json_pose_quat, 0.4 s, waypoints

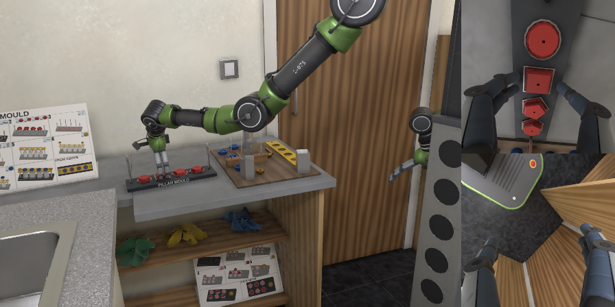R 180 -159 824, 26 16 -95, 72 62 30, 126, tips 0 -75 146, 12 74 147, -12 74 147. L 620 597 901, 0 -2 -100, 99 -10 1, 59, tips 0 39 146, 12 -37 147, -12 -38 147. Base. Camera -605 881 1384, 86 -39 -33, -43 -90 -6
{"right": {"position": [0.180, -0.159, 0.824], "rotation": [0.086, 0.416, 0.896, 0.130], "gripper": 0.126, "thumb": [0.000, -0.075, 0.146], "index": [0.012, 0.074, 0.147], "middle": [-0.012, 0.074, 0.147]}, "left": {"position": [0.620, 0.597, 0.901], "rotation": [0.011, 0.742, 0.670, -0.006], "gripper": 0.059, "thumb": [0.000, 0.039, 0.146], "index": [0.012, -0.037, 0.147], "middle": [-0.012, -0.038, 0.147]}, "base": [0.000, 0.000, 0.000]}

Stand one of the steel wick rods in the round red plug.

{"right": {"position": [0.179, -0.159, 0.824]}, "left": {"position": [0.595, 0.528, 0.993], "rotation": [0.002, 0.827, 0.541, 0.151], "gripper": 0.060, "index": [0.012, -0.038, 0.147]}}
